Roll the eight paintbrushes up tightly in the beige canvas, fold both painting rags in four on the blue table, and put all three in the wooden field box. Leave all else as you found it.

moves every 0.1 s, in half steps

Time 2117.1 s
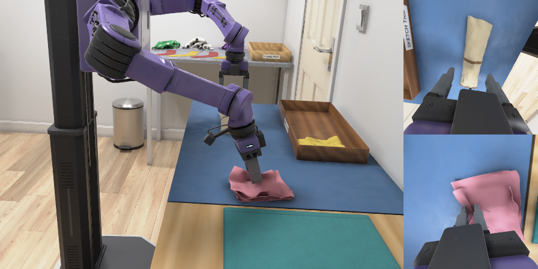C519 R539617507531595504513500401018e456531466 L530594628500600500400500503075e499515702

R502502499500500500496
hold
R499502498500500500496
hold
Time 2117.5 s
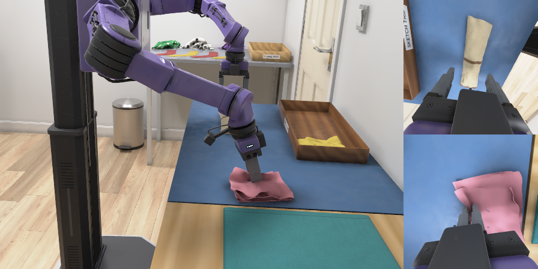C519 R539617507531595504513500401010e456531466 L530594628500600500400500503075e499515702

R499502498500500500497
hold
R500502500500500500497
hold
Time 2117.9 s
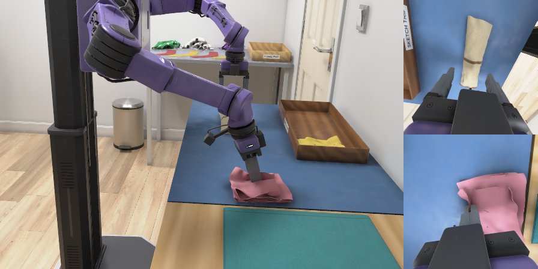C519 R539617507531595504513500401003e456530466 L530594628500600500400500503075e499515702

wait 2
R500498500
R500494500500500500505
R500486497
R500478497
R500466494
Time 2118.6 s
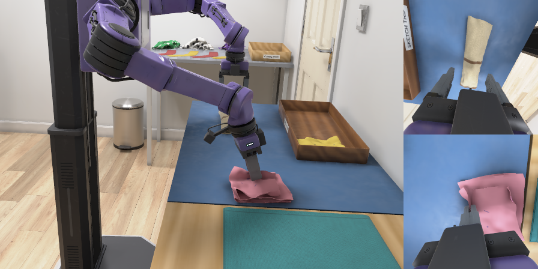C519 R539615507531595504513500401003e455530466 L530594628500600500400500503075e499515702

R502458493
R501452492
R502450490
R502450490
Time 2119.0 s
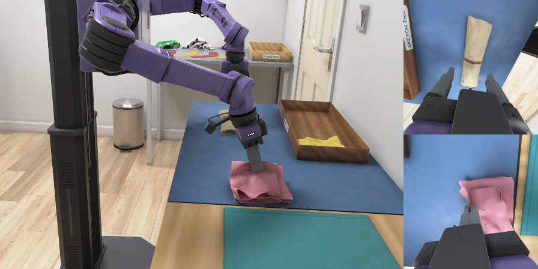C519 R539609506531595504513500401003e453526465 L530594628500600500400500503075e499515702

R502452490
R501458492
R501466492
R500478494
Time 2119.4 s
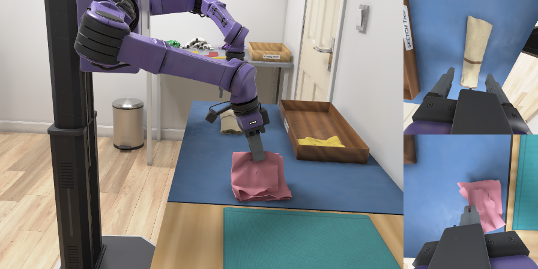C519 R539600504531595504513500401003e451524465 L530594628500600500400500503075e499515702

hold
hold
hold
R501494502
R501486502500502500500
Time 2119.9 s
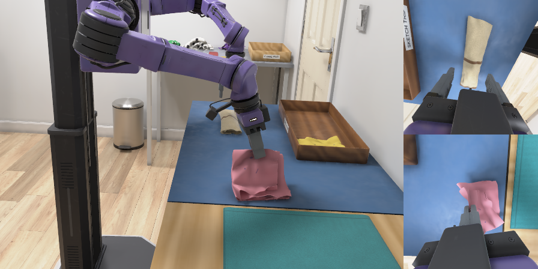C519 R539599503531595504513500401003e451523465 L530594628500600500400500503075e499515702

R500472503
R500458503500504500500
R499444508
R501434513501504502500
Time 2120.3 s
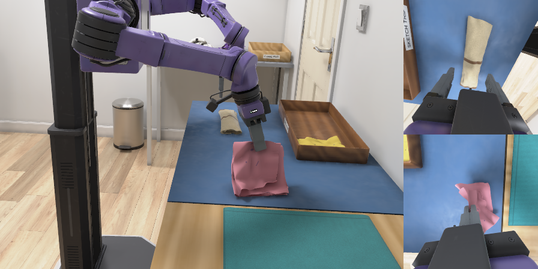C519 R540593504531595503512500401003e450522464 L530594628500600500400500503075e499515702

R503428521501506502500
R505428527500506500500
R507434539500508500500
R509440547500506500500
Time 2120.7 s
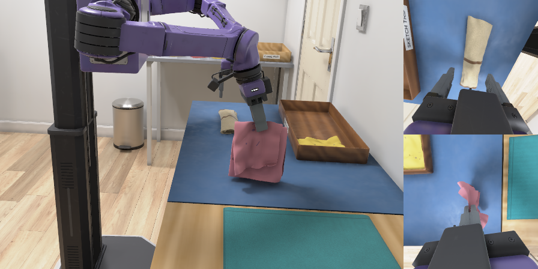C519 R540581508531595503508500400003e451521465 L530594628500600500400500503075e499515702

R513448558500506500500
R514454562500506500500e550524512
R517462568500508500500
R518470569
